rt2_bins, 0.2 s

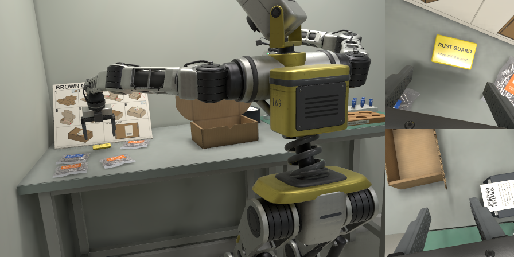R 553 -171 233, 7 46 -88, 100 2 9, 56. L 565 547 68, 26 2 -96, 7 -100 -1, 100. Base. Camera -831 494 386, 95 -23 -23, -25 -97 -7

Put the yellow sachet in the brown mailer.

0 128 128 128 128 128 128 125 145 128 116 128 105 130 23 128 128 128
